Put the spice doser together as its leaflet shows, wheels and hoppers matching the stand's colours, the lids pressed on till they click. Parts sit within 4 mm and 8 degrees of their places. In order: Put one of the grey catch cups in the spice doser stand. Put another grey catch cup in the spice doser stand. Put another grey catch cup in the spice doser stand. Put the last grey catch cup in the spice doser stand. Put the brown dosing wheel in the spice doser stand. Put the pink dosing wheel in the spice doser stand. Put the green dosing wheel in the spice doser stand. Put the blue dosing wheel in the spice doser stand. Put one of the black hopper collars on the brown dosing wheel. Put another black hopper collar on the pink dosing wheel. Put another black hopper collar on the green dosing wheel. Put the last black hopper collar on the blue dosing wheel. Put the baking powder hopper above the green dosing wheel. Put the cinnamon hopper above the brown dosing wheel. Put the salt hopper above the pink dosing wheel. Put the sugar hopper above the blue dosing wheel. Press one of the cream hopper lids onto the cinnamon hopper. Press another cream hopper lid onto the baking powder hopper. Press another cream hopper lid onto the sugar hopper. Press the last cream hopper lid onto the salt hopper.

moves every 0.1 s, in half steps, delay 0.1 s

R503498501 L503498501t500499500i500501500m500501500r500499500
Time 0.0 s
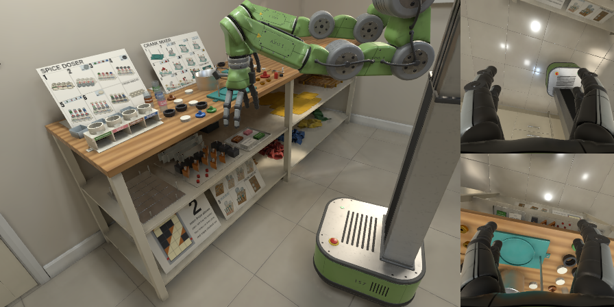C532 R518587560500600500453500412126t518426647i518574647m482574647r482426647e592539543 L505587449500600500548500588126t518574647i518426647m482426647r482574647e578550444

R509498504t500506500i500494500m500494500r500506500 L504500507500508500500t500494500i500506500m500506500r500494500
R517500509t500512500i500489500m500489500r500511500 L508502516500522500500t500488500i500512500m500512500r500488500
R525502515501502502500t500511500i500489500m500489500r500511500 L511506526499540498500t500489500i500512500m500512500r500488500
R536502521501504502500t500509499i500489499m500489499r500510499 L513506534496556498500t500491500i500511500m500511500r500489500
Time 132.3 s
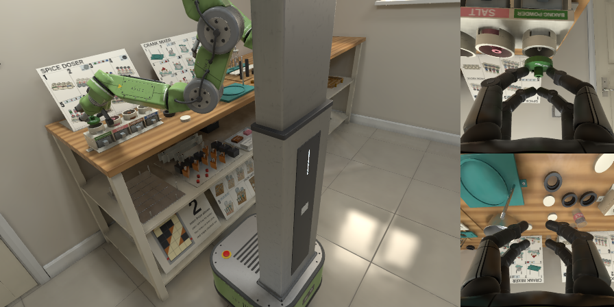C532 R466566564468590530431500427027t518479646i518521647m482522647r482479647e539548505 L365586480437553556433500426027t519522646i518479646m482492642r482507642e480560431

L563496458487500487500
L502498499500500500500
hold
hold
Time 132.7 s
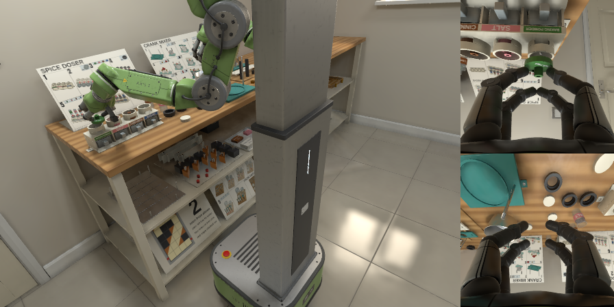C532 R467565564468590530431500427027t518479646i518521647m482522647r482479647e539548505 L369584477438556555433500425027t519522646i518479646m482492642r482507642e485559430

hold
hold
L505498497500502500500
L513500490499512498500
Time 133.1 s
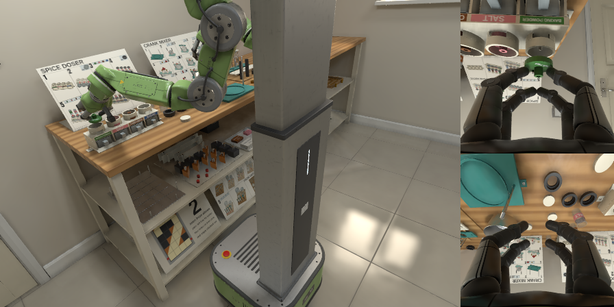C532 R466566564468590530431500427027t518479646i518521647m482522647r482479647e539548505 L368585478438556555433500426027t519522646i518479646m482492642r482507642e482559430

L520502483498524497500
L523504477496542498500
L526506473493556497500
L527506472492568495500
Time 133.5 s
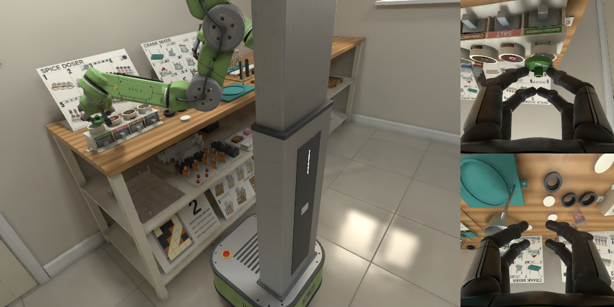C532 R467565564468590530431500427027t518479646i518521647m482522647r482479647e539548505 L373585475452558566419500441027t519522646i518479646m482492642r482507642e480559431

L529506471490574494500
L529504471489578497500
L527506472487580498500
L527512472488580500500
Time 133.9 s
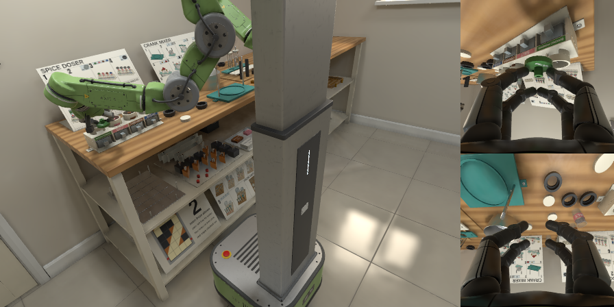C532 R467565564468590530431500427027t518479646i518521647m482522647r482479647e539548505 L379587470490563577401499488027t519522646i518479646m482492642r482507642e464558431

L530524473488578500500
L535550472489574502500
L535572472490566503500e445482502
L527584479492544502500e467500503
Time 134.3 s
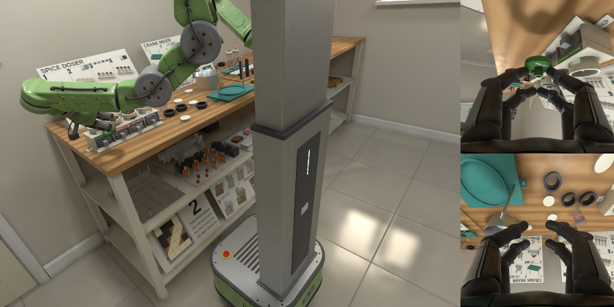C532 R466566564468590530431500427027t518479646i518521647m482522647r482479647e539548505 L387595464528569567408499539027t519522646i518479646m482492642r482507642e447552429

L517582490494522501500
L510570497
L503548498499502503500
L503526498
